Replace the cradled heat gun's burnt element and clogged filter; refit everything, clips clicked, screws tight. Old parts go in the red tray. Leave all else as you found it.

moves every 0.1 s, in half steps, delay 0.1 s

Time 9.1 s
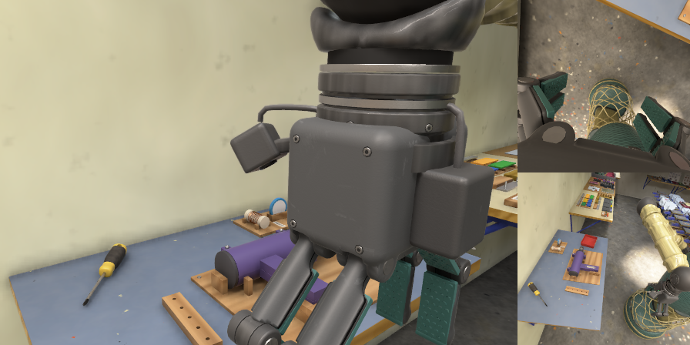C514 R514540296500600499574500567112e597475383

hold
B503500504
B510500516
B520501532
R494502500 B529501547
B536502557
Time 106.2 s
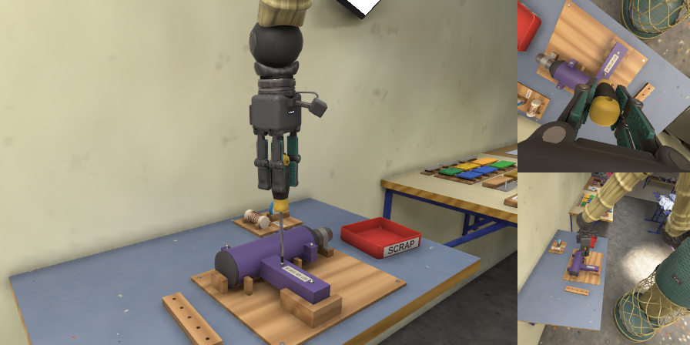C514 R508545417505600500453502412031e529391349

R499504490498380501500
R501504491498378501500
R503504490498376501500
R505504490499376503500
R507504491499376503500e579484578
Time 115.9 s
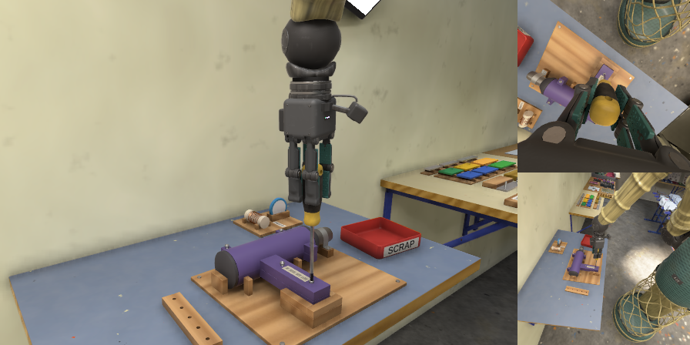C514 R520545402504600499444502417031e533386339

R496504495497450499500e526488531
R494506489499400498500
R498506488499380498500
R502506489498380501500
R504506488496380501500e571476574
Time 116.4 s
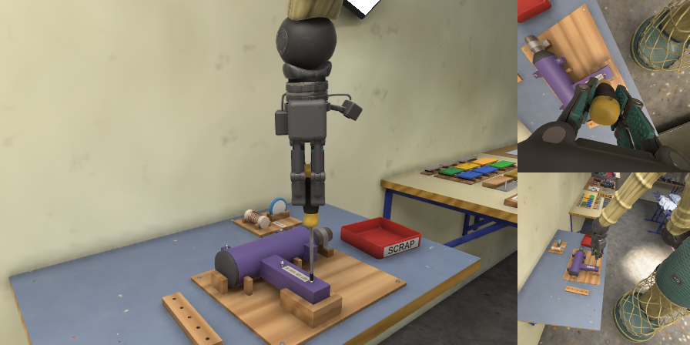C514 R520545400506600503509502400031e542382347

R507506489496378501500e572480576
R507506491496376501500e570484577
R509504490496378501500e570486577
R512504492498378501500e573492578
R511504496496378501500
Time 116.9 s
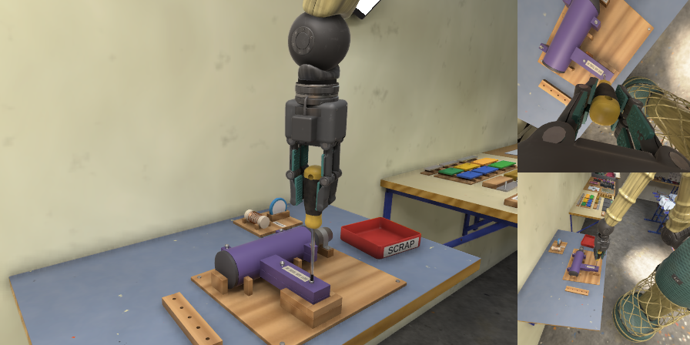C514 R522545398501600507594501465031e558377362

R513502500496378499500
R514502503496378499500
R513504506496378499500
R511504507496378499500e598526614
R510504509496380499500e608538625
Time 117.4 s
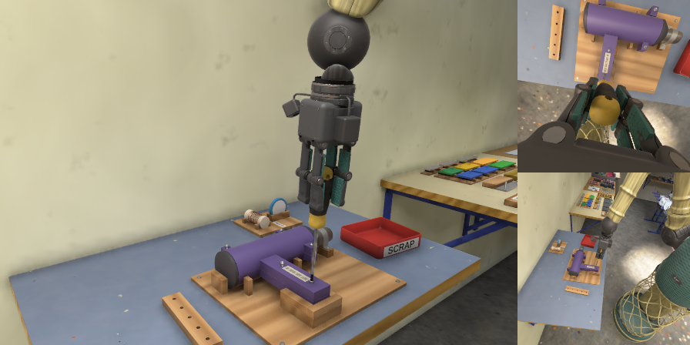C514 R525545399496600505572500569031e578379382

R508504512496380499500e618552634
R505504513497378499500e619570636
R500504513497378499500e613584632
R496504512497380499500e598592620
R493504511498384501500e581592603
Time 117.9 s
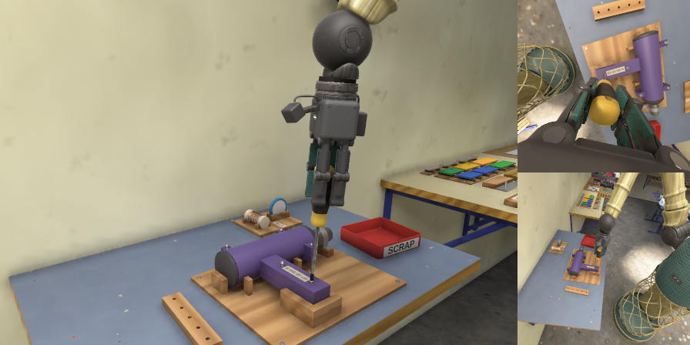C514 R526545402496600498469500595031e605395413

R492504507498388501500e565588587
R489504506498390501500e548584574
R488504502498388501500e536580564
R487504500498386501500e525574557
R489504498498386501500e515566548
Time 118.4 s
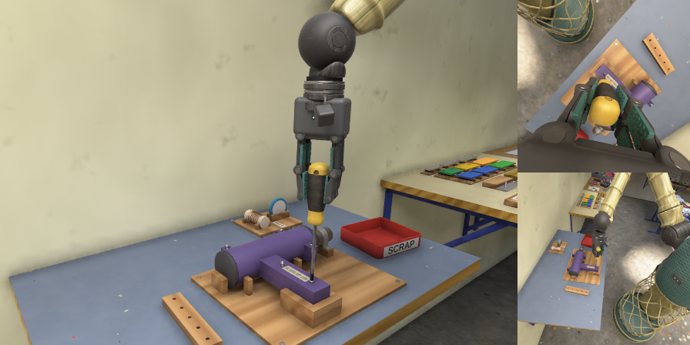C514 R523545404501600496402502520031e616415431

R490504495498386501500e506558540
R488504491498386501500e500552534
R490504489498384501500e495544527
R492504490497406499500e495534521
R498504494498452501500e498524511
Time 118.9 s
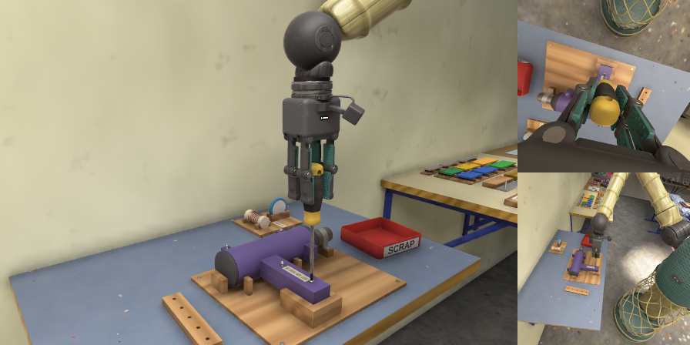C514 R520545403505600498434502425031e615426439

R501504497498486501500
R501504497
hold
R499500498
R501490497500502500500
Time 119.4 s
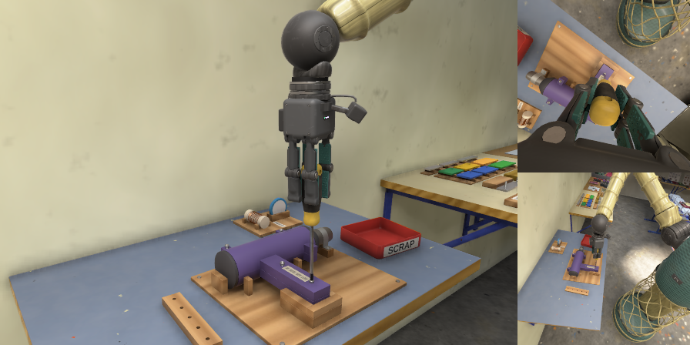C514 R520545403505600498444501417031e616427439

R504486499501524502500
R507488502501568502500e512480487
R508494504500602500500e508470480
R508498504500614500500
R509498501500614500500e496450465
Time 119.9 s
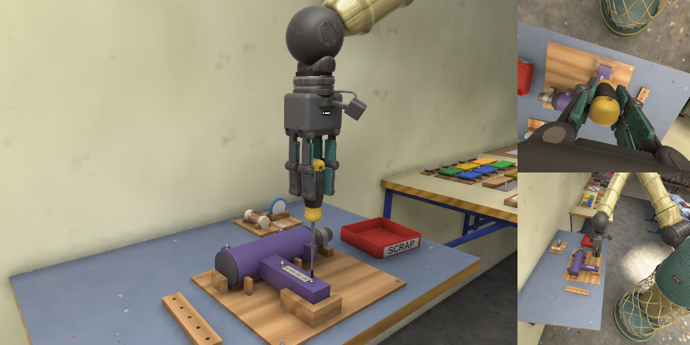C514 R522543404503600496409501458031e618421435

R510498499500612500500e493446464
R509498497500610500500e487442458
R509498497498610501500e477436449
R508498493498612501500e470430441
R506496492500614500500e457426433
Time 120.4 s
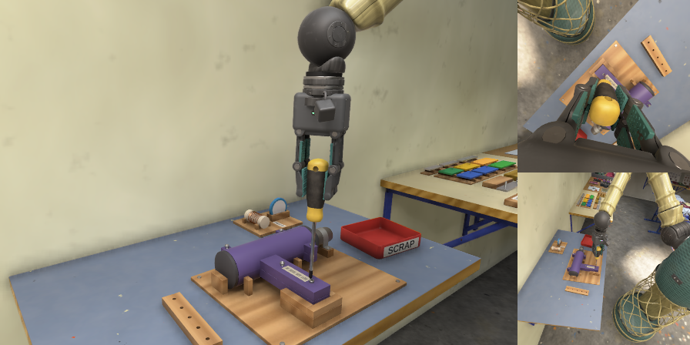C514 R524543403498600495418501557031e613404422

R505498490500614500500
R502498489500614500500
R502498489498616501500
R500498489498616501500e417438404
R498498488500616500500e414448403
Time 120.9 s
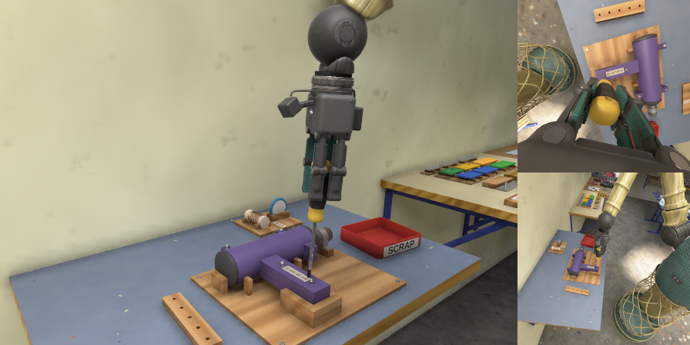C514 R525543401495600499511501599031e594385398

R494498489500616500500e412458404
R492498490498614501500e416468407
R491498493498614501500e423478415
R492498496500614500500e427486422
R491498499500616500500
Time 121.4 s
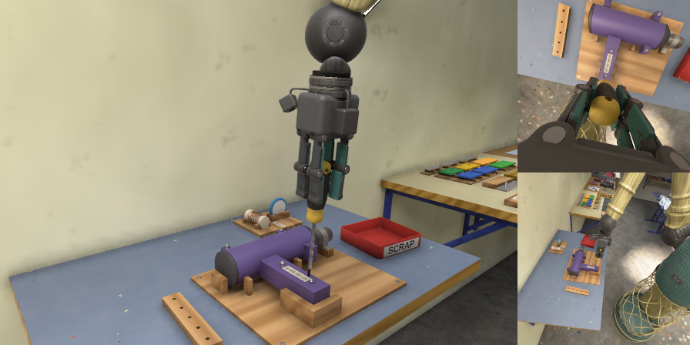C514 R524543399497600503593501538031e572377374

R489498500498616501500
R489500500498614501500
R491498503501614502500
R491498505501614502500
R493498505500614500500e444512446
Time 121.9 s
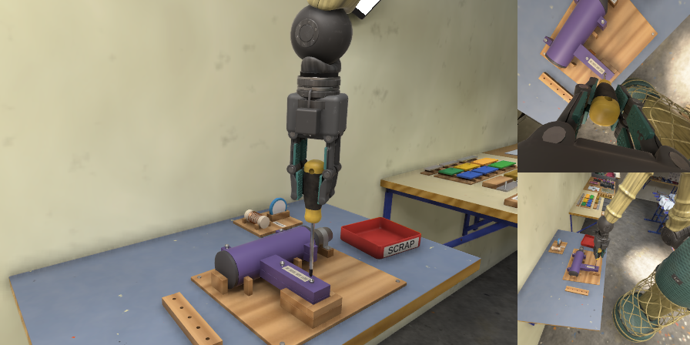C514 R521543399502600504577501436031e555377356

R496500508500614500500
R497500510501614502500
R500498511501616502500
R501498508500610500500
R502498506500590500500e454524461
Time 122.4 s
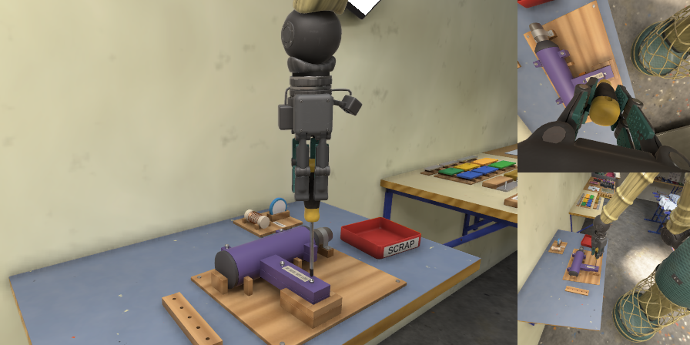C514 R520543402504600501481501402031e539383342

R501500504500564500500
R503504501500534500500
R500508500
R499510498
R500510500
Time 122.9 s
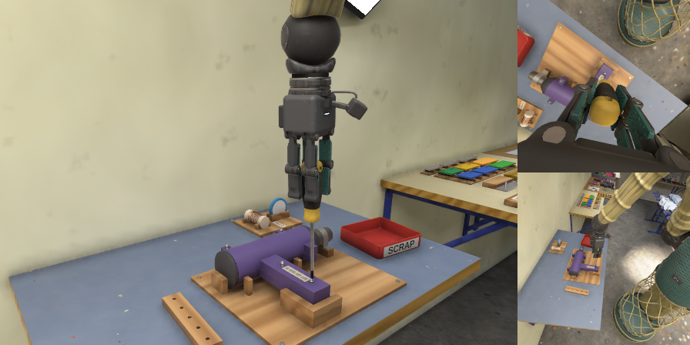C514 R520544402504600499444502417031e534386339

hold
R500502500498500501500
hold
hold
R498504494500450500500
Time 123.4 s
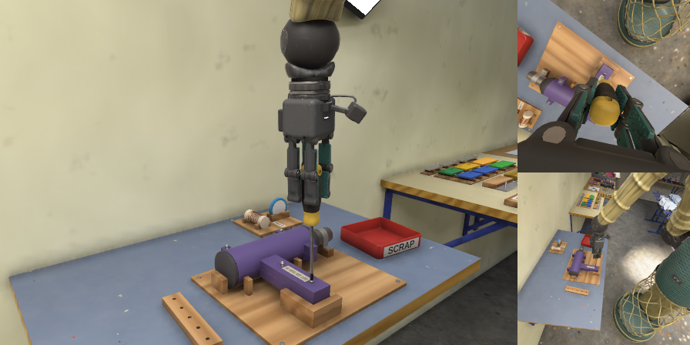C514 R520545403504600499444501417031e534386340

R498504488500400500500
R500504487498380501500
R502504489498378501500
R505504490498378501500e571476574
R505504490498378501500
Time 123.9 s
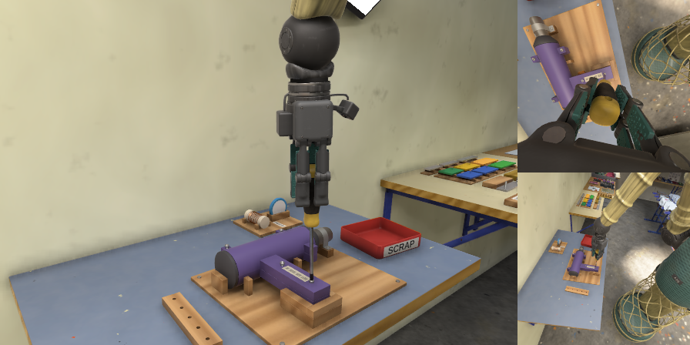C514 R520545400504600503531502405031e547380352

R507504491498378501500
R510504492498378501500
R511504494496376501500
R512504498496376499500e576500587
R513504500496378501500e582504592
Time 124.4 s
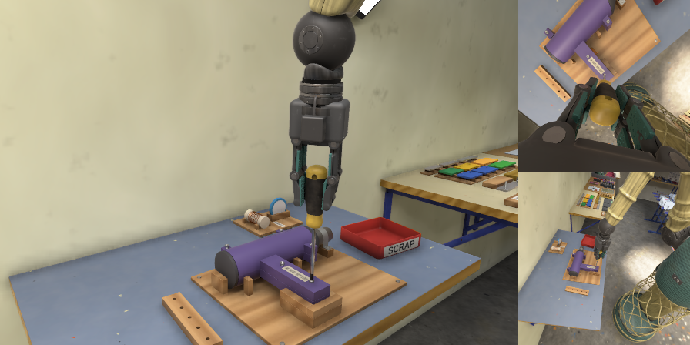C514 R523545398500600506599500487031e563377367

R513504502496378501500e586510597
R510504505497378499500e590518604
R509504507497378497500e597528612
R508504510495378498500
R508504512496378499500
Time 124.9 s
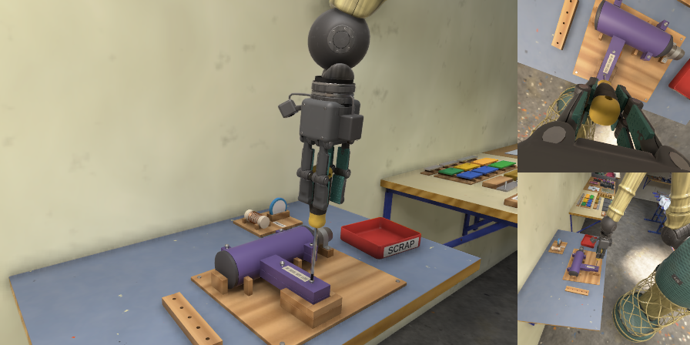C514 R525545399496600503556500583031e585381390

R506506511497376499500
R502506512499378498500e601580623
R496506512499380498500e592588616
R494506513497382499500e577590602
R493506509498384501500e561588587
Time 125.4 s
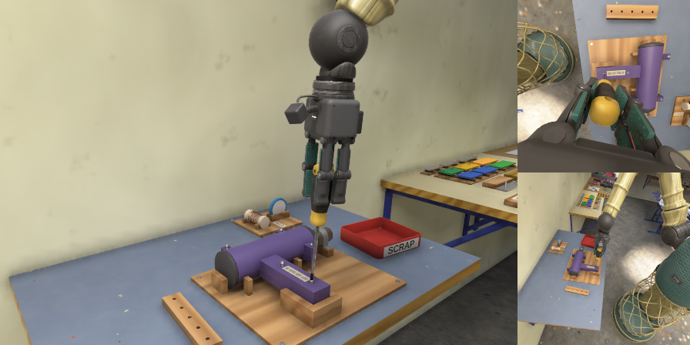C514 R526545403498600498450501586031e609400418

R489506504498384501500e546582575
R487506500500382500500e531578563
R487506500498384501500e524574555
R489506498498384501500e518568551
R490506495498384501500e509562543
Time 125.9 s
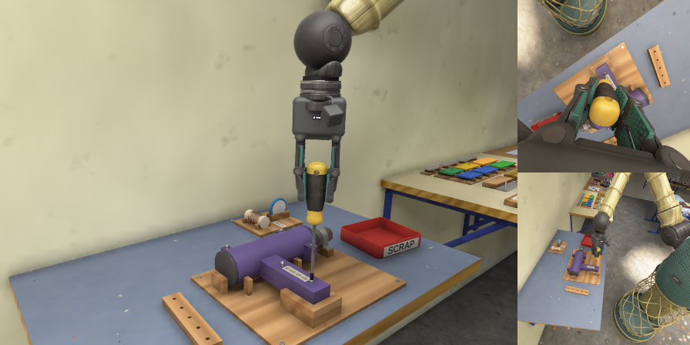C514 R523545404502600497400502498031e616418433

R491506493498382501500e504554535
R490506491497382499500e500548530
R493506492497408499500e497536522
R498506494497456499500e498522513
R501506497498488501500
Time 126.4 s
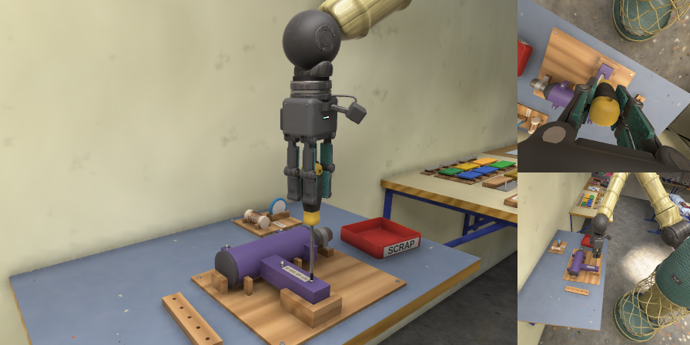C514 R520545403504600499442501418031e616426439

hold
hold
R501496497500500500500
R505486496501508504500
R506484500501544504500
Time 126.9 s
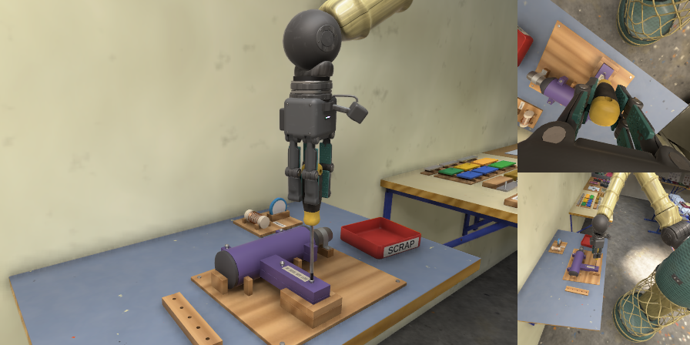C514 R521544403503600499443501418031e618426438

R507490502501586502500e501470480
R505496502500606500500e494462477
R505500502500610500500
R507500502500610500500
R509498497498610501500e484448461
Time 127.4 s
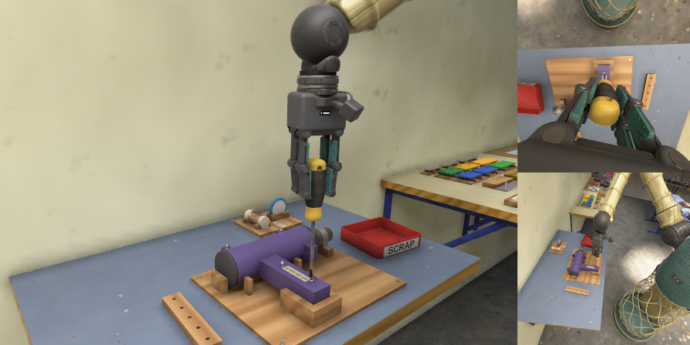C514 R522543404501600499401501487031e616415431

R509496495498612501500e483448457
R507498495500614500500e471440449
R505498496500616500500
R504498492500616500500
R503498490498616501500e444430427
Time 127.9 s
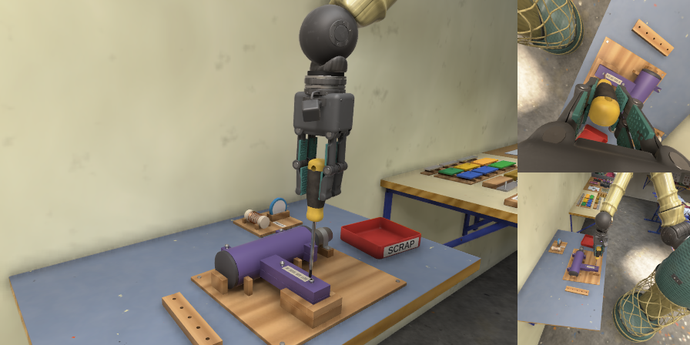C514 R524543403499600498440501580031e607398416

R502498489498616501500e438436422
R501498491500614500500e431438414
R499498492500614500500
R497498491498616501500
R495498491498616501500
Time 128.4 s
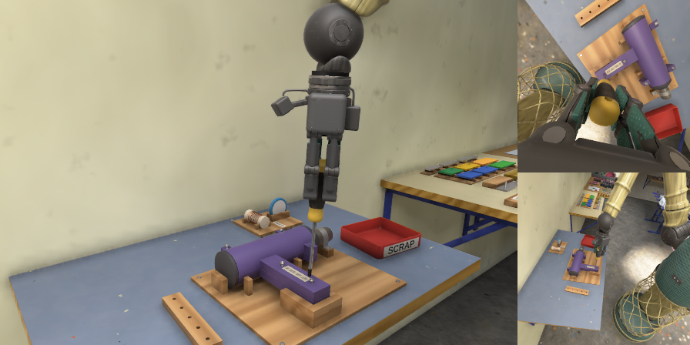C514 R525543400498600500541501591031e588382393

R494498494500616500500e424470419
R492498496500616500500e430478423
R492500496498614501500
R490500497498614501500
R492498501500614500500
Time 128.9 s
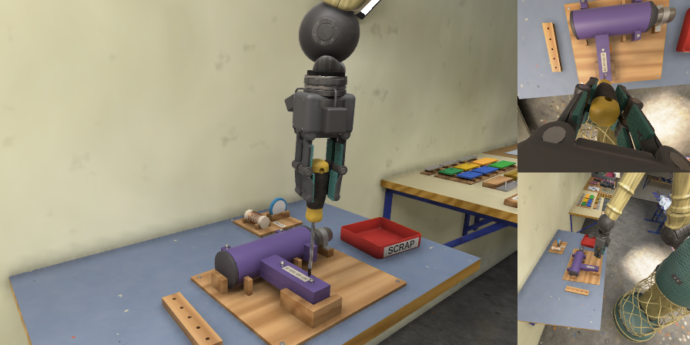C514 R523543399499600501600501506031e569377373

R492498501500614500500
R492498503501614502500e446502443
R495500504501616502500e447506447
R496500508500616500500
R496498508498614501500
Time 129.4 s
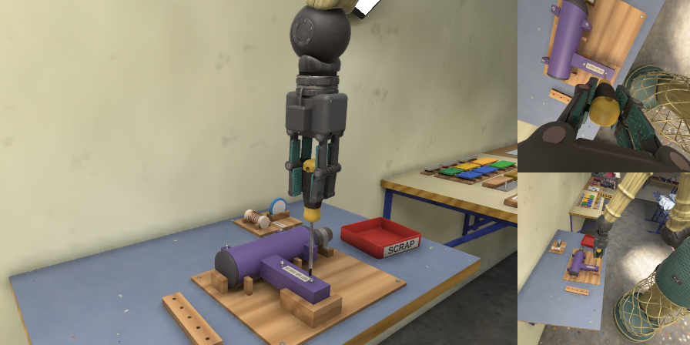C514 R521543400501600502552501415031e553378356

R496498506500614500500
R500498506500614500500e442520440
R502500506500600500500
R502500506501578502500
R501502504500548500500
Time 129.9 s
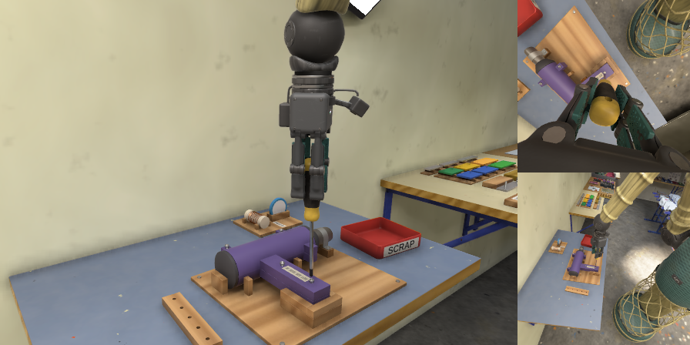C514 R520543402502600500457501410031e540383342

R502504499500520500500
R501510497
R501512497
R500510500
hold
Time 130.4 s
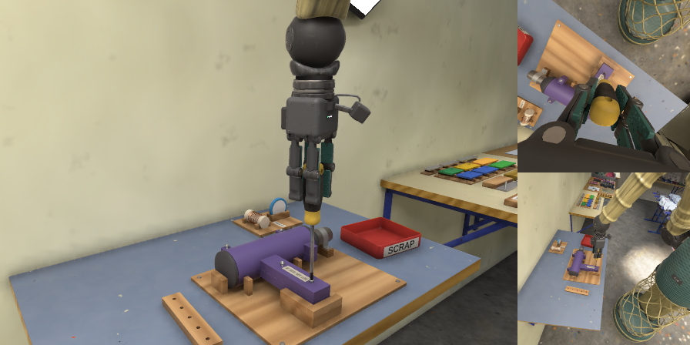C514 R521545402502600500444501417031e537384342

hold
hold
R499504496500450500500
R499504490500400500500
R500506489498380501500e571474579
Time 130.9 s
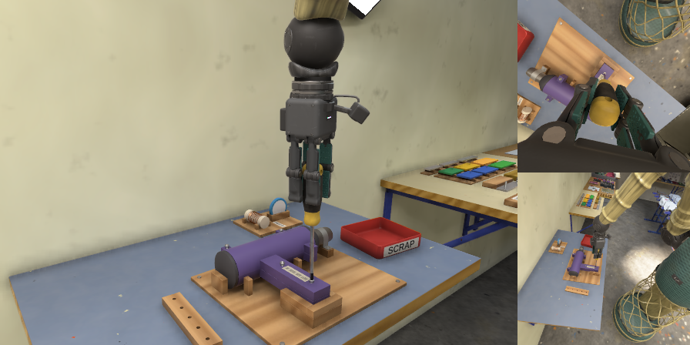C514 R520545402503600501465502406031e541382345

R503504490498378501500
R504504492496378501500
R504504492498378501500
R506504492498376501500
R508504493498376501500
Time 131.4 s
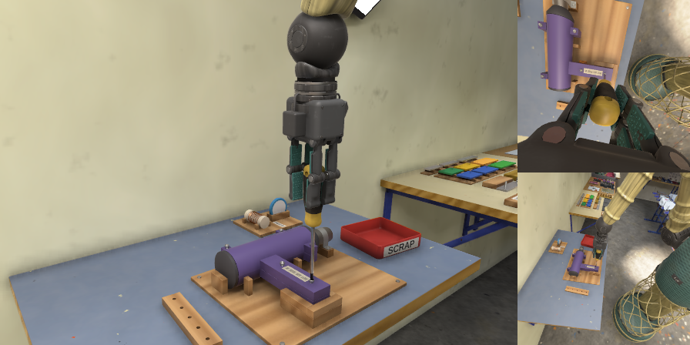C514 R521545399502600503569501427031e556378360

R509504497496376501500e574500588
R510504499496378499500e579504595
R511504500496378499500e579510595
R511504500496378499500e581516594
R510504503496378499500e585524599
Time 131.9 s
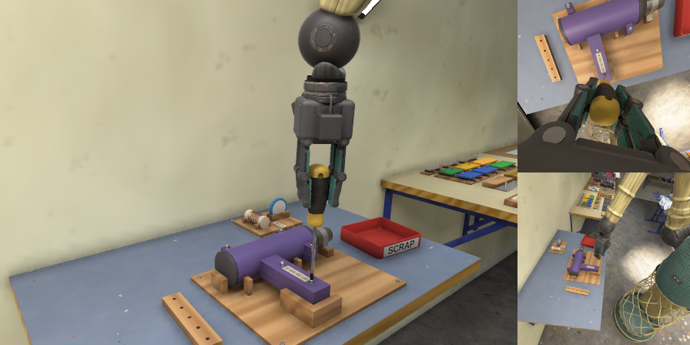C514 R524545399499600504595500531031e573378378

R508504506495376498500e589534606
R507504508495376498500e596544614
R508506510497378497500e600556619
R506506511497378499500e598568620
R501506510497378499500e589576612
